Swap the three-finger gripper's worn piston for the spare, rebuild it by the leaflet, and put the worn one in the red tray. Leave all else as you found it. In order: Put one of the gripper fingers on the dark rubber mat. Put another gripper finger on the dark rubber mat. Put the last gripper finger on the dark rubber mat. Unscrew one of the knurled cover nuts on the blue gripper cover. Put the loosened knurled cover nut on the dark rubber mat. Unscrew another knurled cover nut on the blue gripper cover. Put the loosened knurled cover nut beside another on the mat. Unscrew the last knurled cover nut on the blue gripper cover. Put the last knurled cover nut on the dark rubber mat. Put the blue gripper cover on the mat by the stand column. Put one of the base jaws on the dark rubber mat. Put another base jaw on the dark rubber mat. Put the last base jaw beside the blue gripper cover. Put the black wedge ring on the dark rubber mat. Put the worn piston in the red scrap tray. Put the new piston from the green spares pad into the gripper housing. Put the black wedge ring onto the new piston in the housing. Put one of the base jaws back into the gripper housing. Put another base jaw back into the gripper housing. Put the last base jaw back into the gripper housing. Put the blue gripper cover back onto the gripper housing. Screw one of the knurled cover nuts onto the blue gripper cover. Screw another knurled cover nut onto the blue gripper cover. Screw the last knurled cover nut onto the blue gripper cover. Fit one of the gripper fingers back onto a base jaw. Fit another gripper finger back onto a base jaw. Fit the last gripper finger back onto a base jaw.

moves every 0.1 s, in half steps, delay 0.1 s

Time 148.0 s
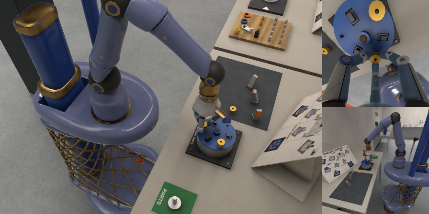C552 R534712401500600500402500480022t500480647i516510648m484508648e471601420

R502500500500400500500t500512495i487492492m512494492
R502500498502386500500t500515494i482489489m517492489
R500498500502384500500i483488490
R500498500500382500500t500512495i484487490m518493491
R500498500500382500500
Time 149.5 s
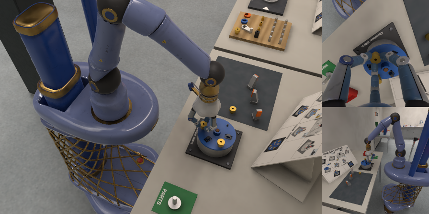C552 R534712401500600500597500525019t500483646i514511647m484507646e469602414

R500498504502382500500t500512494i485487490m518495491
R498498504500382500500
R498498502500382500500
R498498502500382500500
R498498502500384500500
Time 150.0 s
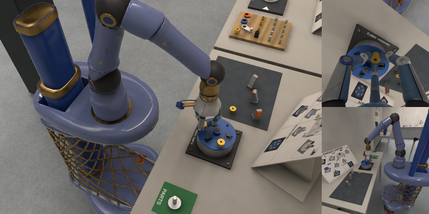C552 R534712401500600500520500598019t500483646i515511647m485507646e468602411

R498498502500384500500
R498498502500382502500
R498498502500390500500
R498498500500432500500
hold
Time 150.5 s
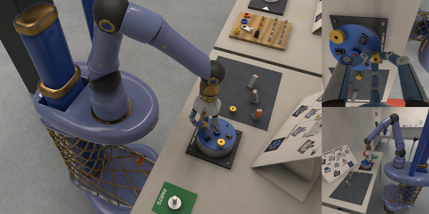C552 R534712401500600500426500567019t500483646i515510647m485507646e467603407

hold
hold
R498498500500502500500t500507497i492494496m509498496
R498498500500506500500t500501500i499500500m501500500
R498498500500518500500t500499500i501500500m499500500
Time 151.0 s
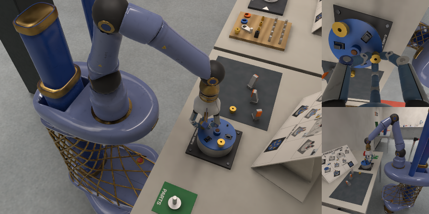C552 R534712401500600500423500564020t500482646i515510647m485508646e467603407

R498498500500536500500t500498500i501501500m499501500
R498500500500570500500t500498499i501501499m498501499
R500500500500602500500t500498499i502502499
R500498500500616500500t500497500i503502500m497502500
R500498500500618500500t500498500
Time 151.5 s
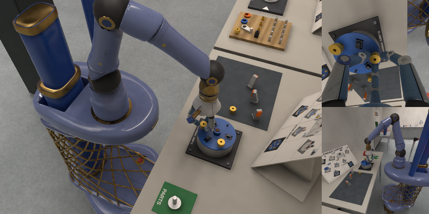C552 R534711401500600500487500599027t500478646i518512646m482509646e468602411

R500500500500616500500t500499500i502501500m498501500
R500500500500618500500m498501500
R500500500500616500500i501499500m499501500
R500500500500616500500t500499500
R500498500500618500500
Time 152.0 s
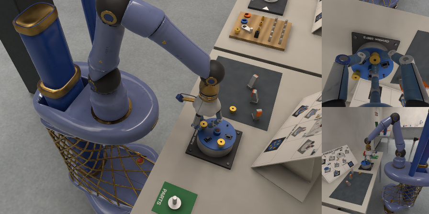C552 R534711401500600500583500556031t500477646i520512647m480511646e469602414

R500498500500618500500m499501500
R500500498500618500500
R500500498500616500500
R500500500500618500500
R500500500500618498500
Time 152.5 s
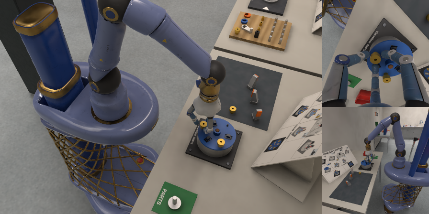C552 R534711401499600500592501460032t500476646i521512647m479512646e470601416

R500500500500618498500
R498500500500616500500
R500500500500618500500
R500498500500618500500
R500498500500616500500e498500500
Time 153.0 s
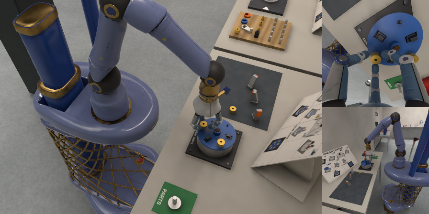C552 R534711401500600501493501400032t500476646i521512647m479512646e470601419

R500500500500618500500
R500500500500618500500
R500500500498618500500
R500500500498618500500
R500500500500610498500
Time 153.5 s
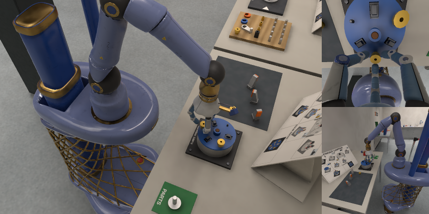C552 R534711401500600500407500463032t500476646i521512647m479512646e471601420

R500498500500568498500
R500498500500524500500
hold
hold
R500500500500496500500t500502500i497498500m502499500
